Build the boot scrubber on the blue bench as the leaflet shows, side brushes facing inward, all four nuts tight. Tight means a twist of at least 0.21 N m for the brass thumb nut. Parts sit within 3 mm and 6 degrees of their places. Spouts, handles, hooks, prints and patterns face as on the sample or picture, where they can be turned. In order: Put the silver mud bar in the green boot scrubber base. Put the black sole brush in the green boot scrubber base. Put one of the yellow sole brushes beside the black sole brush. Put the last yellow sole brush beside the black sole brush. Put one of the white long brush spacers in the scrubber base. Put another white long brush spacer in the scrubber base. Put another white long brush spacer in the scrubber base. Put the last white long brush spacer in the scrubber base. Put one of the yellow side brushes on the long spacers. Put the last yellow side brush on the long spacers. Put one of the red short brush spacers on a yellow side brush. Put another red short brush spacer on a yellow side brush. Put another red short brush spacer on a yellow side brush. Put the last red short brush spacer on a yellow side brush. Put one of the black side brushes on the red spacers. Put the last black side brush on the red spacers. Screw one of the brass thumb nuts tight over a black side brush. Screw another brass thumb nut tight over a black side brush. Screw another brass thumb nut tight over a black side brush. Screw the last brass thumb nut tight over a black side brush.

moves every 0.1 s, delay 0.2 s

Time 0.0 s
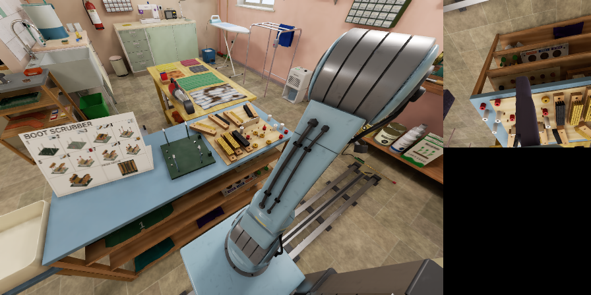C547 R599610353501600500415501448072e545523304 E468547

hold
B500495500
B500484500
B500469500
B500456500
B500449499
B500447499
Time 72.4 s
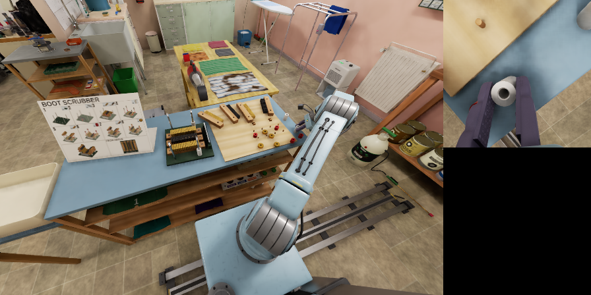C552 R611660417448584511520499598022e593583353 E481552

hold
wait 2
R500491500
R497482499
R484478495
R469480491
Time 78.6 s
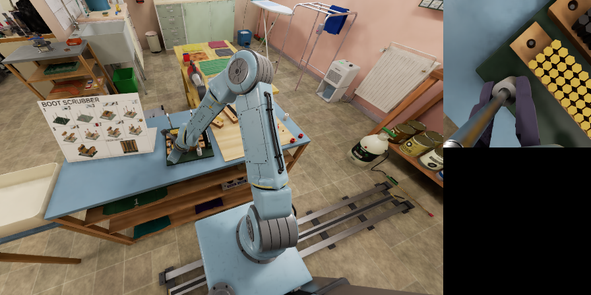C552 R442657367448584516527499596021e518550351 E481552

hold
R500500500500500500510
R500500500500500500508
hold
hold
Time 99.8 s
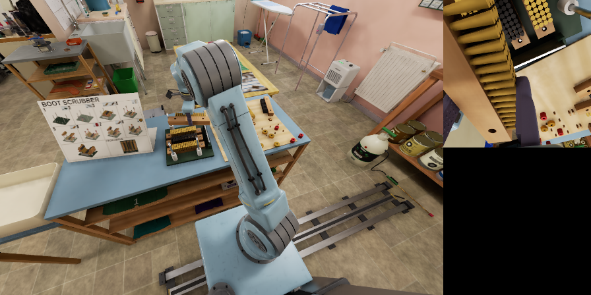C552 R465620394500600501497499600059e495537325 E481552

R488512477499491500500e500497495
R496515492499497500500
R500510500
hold
R500499500
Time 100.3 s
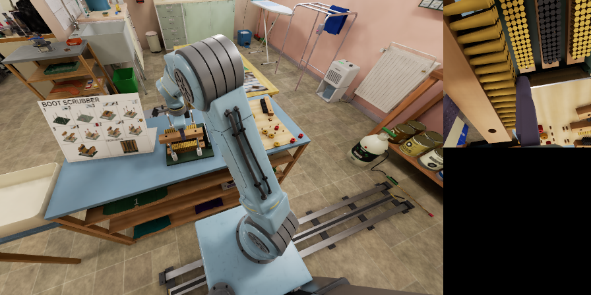C552 R457626379499600501475499597059e495534318 E481552

hold
R500500500
R500502499
R500504500
R500504500
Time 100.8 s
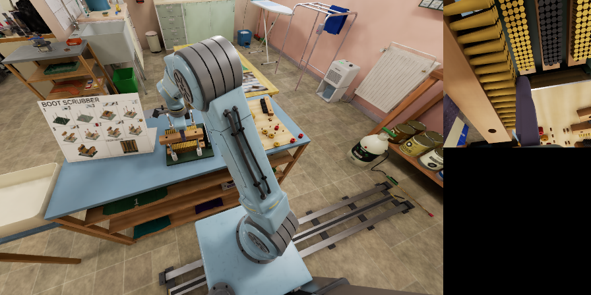C552 R457627379499600501475499597059e494535319 E481552

R500505500
R500508500
R500513500
R500522500
R500532500
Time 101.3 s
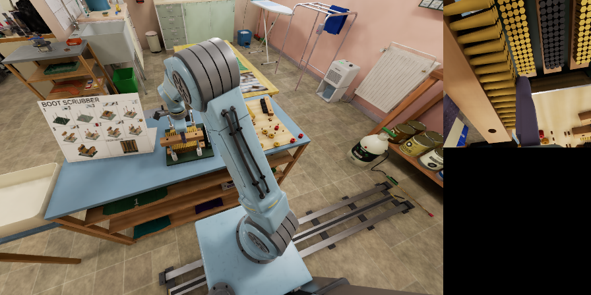C552 R457630379499600501476499597059e493536320 E481552

R500536500
R500535500
R500526500
R500516500
R501506500
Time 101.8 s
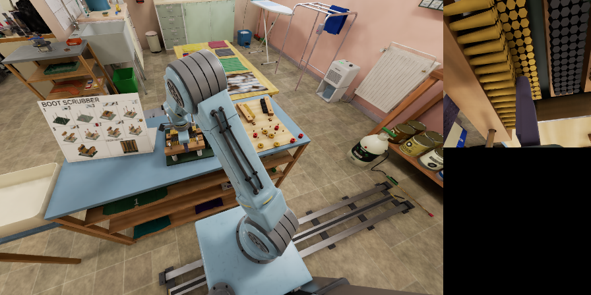C552 R457648379499600501475499597059e488542326 E481552

R500502500
hold
hold
R500500500500500500510
R500500500500500500507
hold
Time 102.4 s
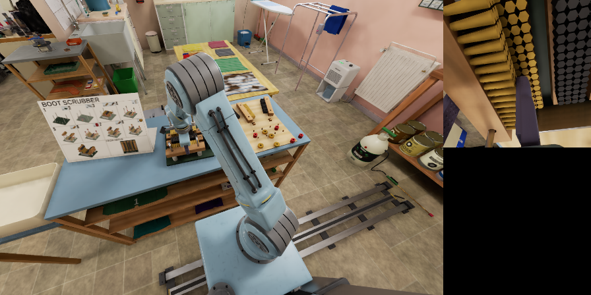C552 R457651379499600501475499597059e487544327 E481552

hold
hold
hold
R500488501
R500474502500500500504
R500461501
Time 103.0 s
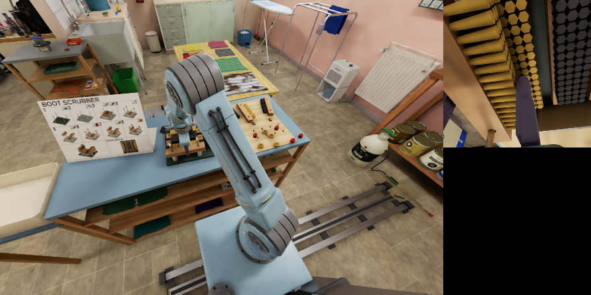C552 R457650379500600500475499597066e487544327 E481552

R501454501500499500500
R508453507500495500500
R517460515500489500500
R527480525500483500500
R534500531500478500500
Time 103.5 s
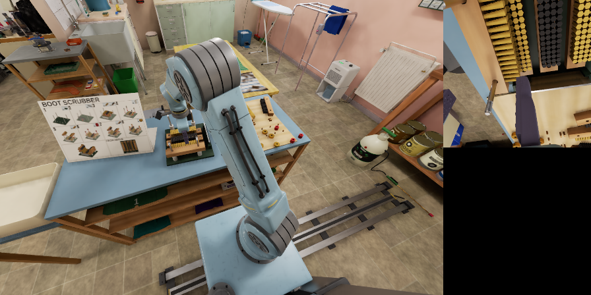C552 R459628381499600501470499595070e494536321 E481552

R537513534500475500500
R537515533500476500500
R538516533500475500500
R537517533500475500500
R537517533501476500500
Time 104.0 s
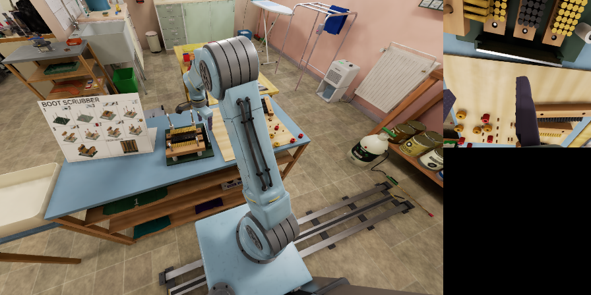C552 R478629398500600500433500575070e504537331 E481552

R537516533501476500500
R537517533500476500500
R537517532500476499500
R536516532501476500500
R537516533501476500500
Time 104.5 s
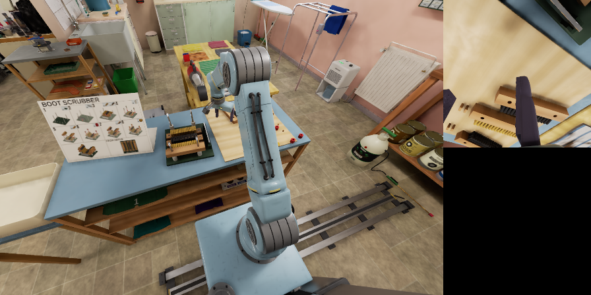C552 R499639416500600500407500537070e515546346 E481552

R537516533500476500500
R536516532500476500500
R536517532501477500500
R534516531501478500500
R528512525500482500500
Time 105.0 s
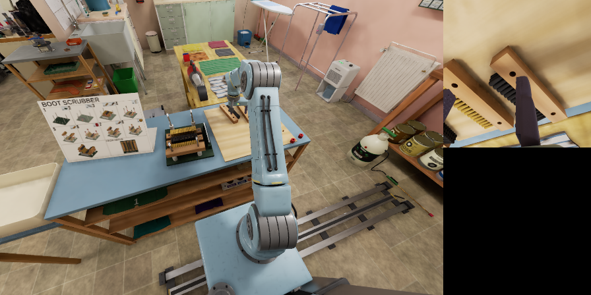C552 R517647432501600500400501495070e528560360 E481552

R520508517500487500500
R510504509501493500500
R503502503
hold
hold
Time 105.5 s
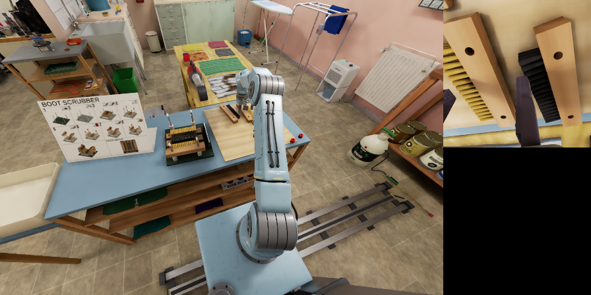C552 R531653444501600501406501466070e536572368 E481552

R502501508
R505504516
R507510521
R508514521
R505517513
